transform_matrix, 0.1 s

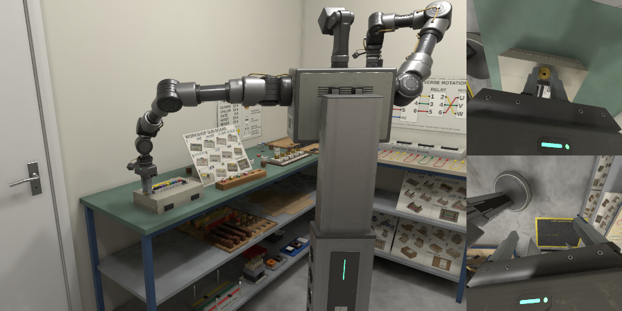R 417 -260 532, 0 0 -100, 90 -44 0, 110. L 172 785 88, 0 0 -100, 68 73 0, 24. Base. Camera -1313 387 635, 97 1 -25, 1 -100 -1
right matrix: 0.436 0.900 -0.004 0.417 0.900 -0.436 0.001 -0.260 -0.001 -0.003 -1.000 0.532; gripper: 0.110
left matrix: -0.733 0.680 -0.002 0.172 0.680 0.733 -0.002 0.785 0.000 -0.003 -1.000 0.088; gripper: 0.024
base: 0.000 0.000 0.000

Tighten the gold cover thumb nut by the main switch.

right matrix: 0.436 0.900 -0.004 0.418 0.900 -0.436 0.000 -0.259 -0.001 -0.004 -1.000 0.532
left matrix: -0.311 0.950 -0.003 0.172 0.950 0.311 -0.001 0.786 0.000 -0.003 -1.000 0.087; gripper: 0.000
